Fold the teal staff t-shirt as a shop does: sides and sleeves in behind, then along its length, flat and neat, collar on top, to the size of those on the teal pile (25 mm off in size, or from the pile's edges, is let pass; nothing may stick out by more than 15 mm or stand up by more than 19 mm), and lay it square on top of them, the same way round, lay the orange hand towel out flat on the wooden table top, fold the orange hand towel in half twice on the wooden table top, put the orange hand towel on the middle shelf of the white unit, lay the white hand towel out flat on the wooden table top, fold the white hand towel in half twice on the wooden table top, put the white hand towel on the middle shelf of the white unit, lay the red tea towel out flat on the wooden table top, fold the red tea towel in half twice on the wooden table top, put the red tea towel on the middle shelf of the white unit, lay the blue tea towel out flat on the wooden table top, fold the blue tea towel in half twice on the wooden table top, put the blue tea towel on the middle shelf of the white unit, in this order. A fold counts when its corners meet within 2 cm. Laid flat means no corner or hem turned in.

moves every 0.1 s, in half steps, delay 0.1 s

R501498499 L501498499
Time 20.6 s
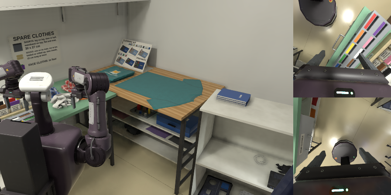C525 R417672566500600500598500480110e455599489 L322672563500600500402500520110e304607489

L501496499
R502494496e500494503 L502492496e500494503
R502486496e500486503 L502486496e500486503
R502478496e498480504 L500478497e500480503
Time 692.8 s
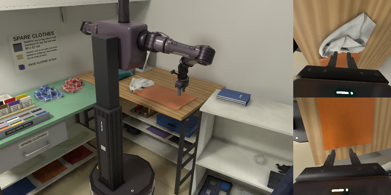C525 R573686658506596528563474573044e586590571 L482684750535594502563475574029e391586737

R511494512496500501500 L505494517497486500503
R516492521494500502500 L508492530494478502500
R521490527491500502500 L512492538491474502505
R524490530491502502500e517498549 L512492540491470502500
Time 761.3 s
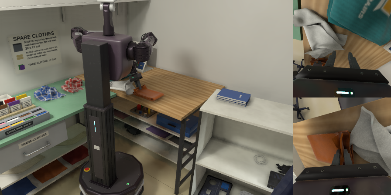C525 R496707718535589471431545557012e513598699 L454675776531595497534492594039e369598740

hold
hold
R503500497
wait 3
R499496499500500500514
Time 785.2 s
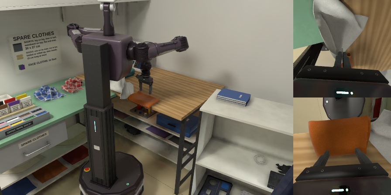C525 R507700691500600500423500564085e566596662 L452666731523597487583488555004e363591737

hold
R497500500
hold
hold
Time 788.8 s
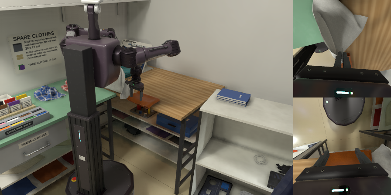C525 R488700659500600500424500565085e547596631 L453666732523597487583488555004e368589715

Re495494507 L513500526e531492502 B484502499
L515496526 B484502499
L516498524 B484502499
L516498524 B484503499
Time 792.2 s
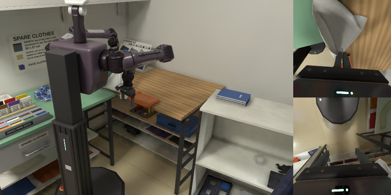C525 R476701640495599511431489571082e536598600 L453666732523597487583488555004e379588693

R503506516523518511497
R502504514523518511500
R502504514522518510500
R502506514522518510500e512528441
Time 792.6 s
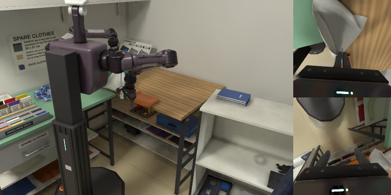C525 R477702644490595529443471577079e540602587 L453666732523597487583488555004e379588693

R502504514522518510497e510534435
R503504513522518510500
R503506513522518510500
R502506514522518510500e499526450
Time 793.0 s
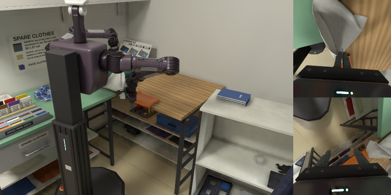C525 R478704648488587547459452577076e541608574 L453666732523597487583488555004e379588693

R502506514522518510497e496530453
R503506513523518511500e494522466
R503506513525518510500e494522476
R502506514524516508500e495526486
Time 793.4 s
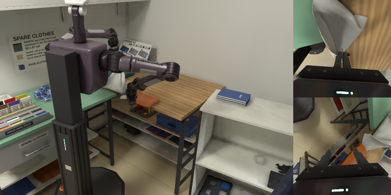C525 R479705651490578561472439574073e540613566 L453666732523597487583488555004e379588693

R501508513522516510497e493532493
R501508513524518508500
R501506513525518507500
R501506513524518503500e489548515
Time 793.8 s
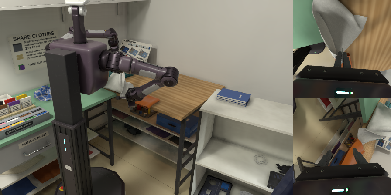C525 R480707654494566575485425565070e539620566 L453666732523597487583488555004e379588693

R501508513524518500500
R502508511526518499500
R502508511526520499500
R501508513526520499500
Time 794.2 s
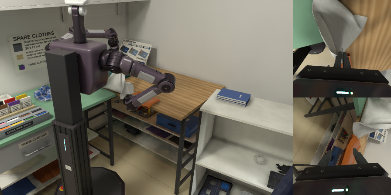C525 R481710656505552585493415552070e535633571 L453666732523597487583488555004e379588693

R501508513524518497500
R502508511524518497500
R502508511526520499500e456566504
R501508510526520499500e448568493
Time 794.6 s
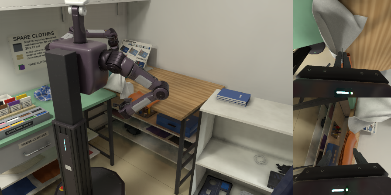C525 R482712659518535592498407536070e526648574 L453666732523597487583488555004e379588693

R502510509523520499500e447562491
R504510510523518499500e442558492
R501510510526518499500e437556489
R501510510526518499500e428556479
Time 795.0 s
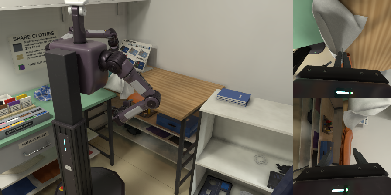C525 R482714662532517593501402518070e514661572 L453666732523597487583488555004e379588693

R502510509523518499500e424552471
R502508506517516498500e435540478
R501506501513512499500e451526487
R500504500
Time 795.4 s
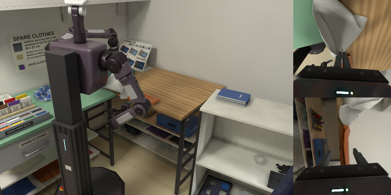C525 R483716663542504590501400504070e500670567 L453666732523597487583487555004e379588693

hold
hold
hold
R502498506e499500499
R508496515e497500497
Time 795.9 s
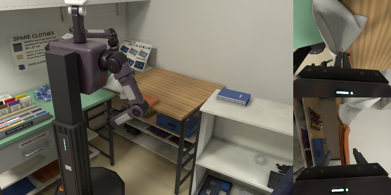C525 R483717664543504590502400503070e499670566 L453666732523597487583488555004e380588693

R513496526e496502498
R516496534500500500497e494504500
R516496536e493504501
R516494534e493502504
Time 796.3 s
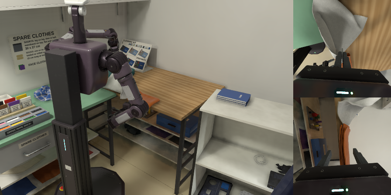C525 R487716671543503590501400503070e497671566 L453666732523597487583488555004e380588693

R516494534e498502510
R516496534
R514496528
R510494520500500500481
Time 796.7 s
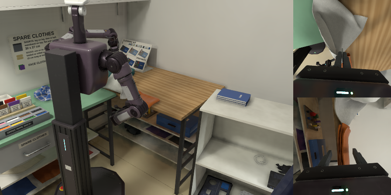C525 R490715679543504590501400503067e497671568 L453666732523597487583488555004e379588693

R504492510
R500488500500500500477
R499486496
R499490499
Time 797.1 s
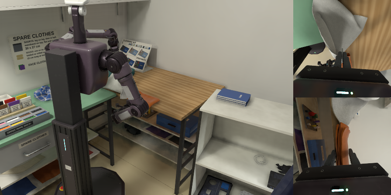C525 R491714680543504590502400503030e498670569 L453666732523597487583488555004e379588693

R499494499
hold
hold
R500498497500500500490
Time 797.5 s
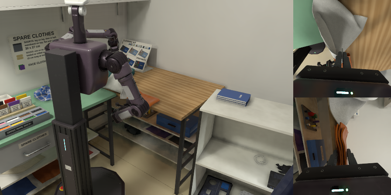C525 R491713680543504590502400503030e499670569 L453666732523597487583488555004e379588693

R500498497500500500490
R499500499500500500490
R499500499501500499490
hold
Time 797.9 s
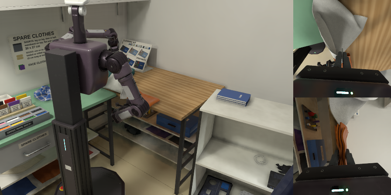C525 R491713680543503590501400503020e498670569 L453666732523597487583488555004e379588693

R499498499500500500500
R499498499500500500490
R499498499500500500490
R499498499500500500491
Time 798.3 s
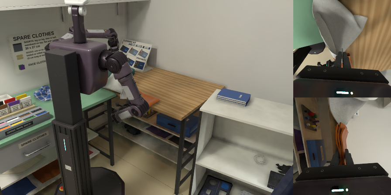C525 R491713680543504590502400503017e498670568 L453666732523597487583488555004e379588693

R499498499500500500491
R499498499500500500492
hold
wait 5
R499492496 L498492489500496497500
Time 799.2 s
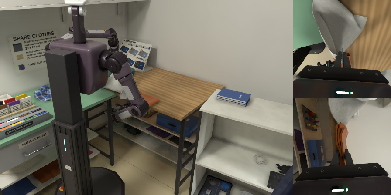C525 R491713680543504590502400504017e499670568 L453666732523597487583488555004e379588693

R498484494 L497486481498494494500
R495476491 L495476473498490491500
R494468490501500499500 L494470466498488489500
R494464487 L494468463497486487500
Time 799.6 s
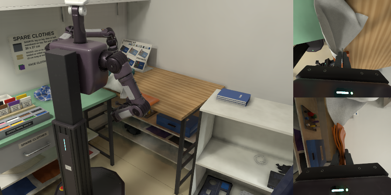C525 R490707678543504590502400504017e501669567 L452661726531594488577483561004e369588694

R494466487 L495470461497486487500
R495466488 L497470463497486487500
R495466488e501496480 L497468463497486487500
R495466488 L495468464497488487500
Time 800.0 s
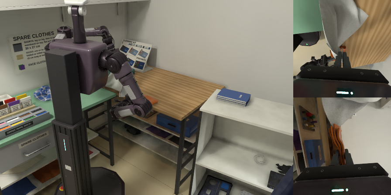C525 R489700676543504590502400504017e503668563 L452654718541591490568477570004e356589694

R495466488 L495470464497488487500
R495472491 L498476470496490490500
R496482493 L497482479498492494500
R499490496 L498490489499496496500
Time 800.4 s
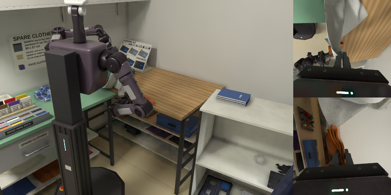C525 R488695674543504590502400503017e504666561 L451650713547588491562474574004e348591693

hold
hold
hold
hold
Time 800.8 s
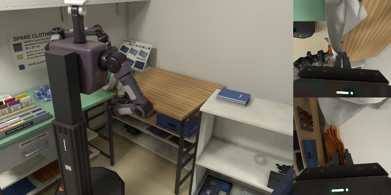C525 R488695674543504590502400503017e504666561 L451650713548587491562474574004e348591693

hold
hold
hold
hold
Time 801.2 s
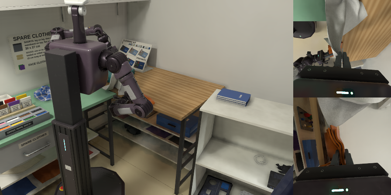C525 R488695674543504590502400503017e504666561 L451650713548587491562474574004e348591693

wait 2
R500498497 L500498494
R501492489496496501500 L505500485504496499500
R503488479491494502500 L510500472510492496500
R506484468487490503492 L515500457514490495500
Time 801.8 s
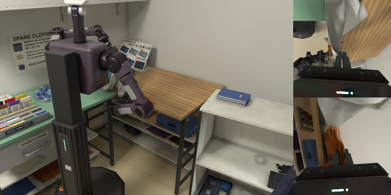C525 R488694673542506591502400506011e507664558 L452650711548587494560472575004e347592693

R509482462484488506494 L519500449519488494500
R512482462480486507494 L520502447520488493500
R513486467480486507494 L519506449520486493500
R516492473480488507500 L516510451520486493500e515494502
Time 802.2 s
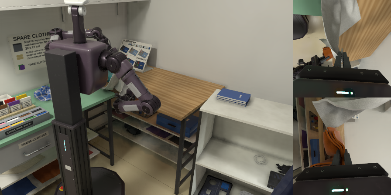C525 R491690665532520592506402520011e519651551 L456651701552585510552459575004e346593693

R517496477481488506500 L513512454520488493500e522494504
R520498480486488505500 L512514457519488494500
R522502483489490502500 L510518457519488497500
R523508487489490502500 L508526461519490497500
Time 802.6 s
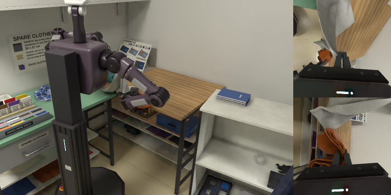C525 R495690661523533592508406532010e528637547 L459654691553580528543446573004e353592694

R525512489489490502500 L508532461520490496500
R526516490490492501500 L507540462520488496500
R526520493490492501500 L505544463519488497500
R527524497489490502500 L505550466519488497500e593506493
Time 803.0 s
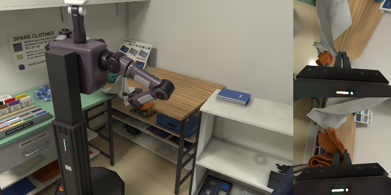C525 R502694659516541590506409540010e532627546 L461663682552573545534434567004e368594695

R528526499489490502500 L503550470519490497500e609488484
R525524502491492502500 L500542476516492497500e601484478
R520518501494494500500 L498530483511494498500e578486476
L496514493e543492486
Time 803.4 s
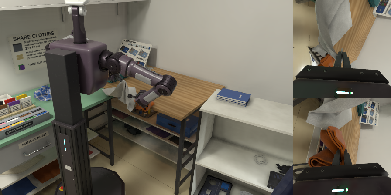C525 R507699659510546588505411545010e534623546 L462672677551566555530427561004e389592691

R499500499497500500500
L494500500500498500500
hold
hold
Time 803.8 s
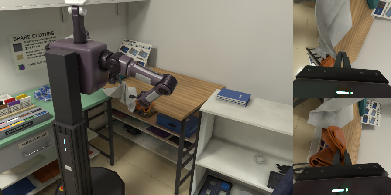C525 R508699659510547588505412546010e534623546 L462674676550565557529426561004e391592690

R499500499
R497500500497500500500
hold
hold
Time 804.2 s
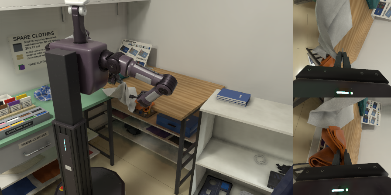C525 R508700659510547588505412547010e534622546 L462674676550566557529426561004e391592690

hold
hold
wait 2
R497490500 L496484501501502499500e495472497
R497478500497502500500 L494466502e495446491
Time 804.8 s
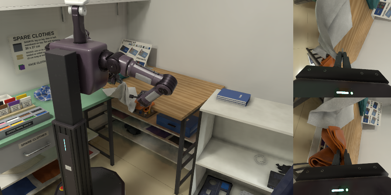C525 R508699659510547588505412547010e534622546 L462672677550565557529426560004e391589690

R497466500496504501500 L493448504500502500500e484426488
R497458500494504500500 L493438507499504499500e468430488
R494454502494504500500 L494436511e451448498
R493454504494504500500 L494436514500504497500e443464502
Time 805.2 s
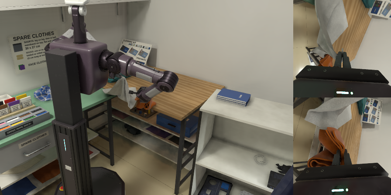C525 R507689660512550585507414550010e535616545 L461659679552565555530426560004e384575688

R493458504496504501500 L493440517500504497500e440472502
R494460505496504501500 L495442518500504500500
R494464505494506500500 L497444518500504500500
R494466505494506500500 L497446521500504497500
